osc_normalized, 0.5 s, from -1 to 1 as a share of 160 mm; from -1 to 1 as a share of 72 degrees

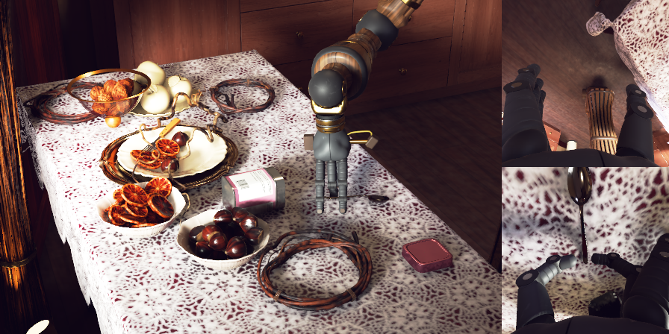R 445 -424 22, 3 11 -99, 97 25 5, 20, tips 0 -22 129, 23 102 129, 0 16 130, -23 102 129. L 699 237 195, 0 0 -100, 0 -100 0, 126, tips 0 76 145, 23 -74 147, 0 -74 147, -23 -74 147. Camera 1910 51 931, -80 -37 -48, -41 91 -2

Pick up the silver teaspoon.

[0.004, -0.022, -0.005, 0.000, 0.000, -0.002, 0.71, 0.000, 0.003, 0.003, 0.000, 0.008, -0.008, 0.000, 0.037, 0.013, 0.000, 0.018, -0.017, 0.013, -0.020, 0.001, 0.000, 0.000, -0.002, -1.00, 0.000, 0.000, 0.000, 0.000, 0.000, 0.000, 0.000, 0.000, 0.000, 0.000, 0.000, 0.000]
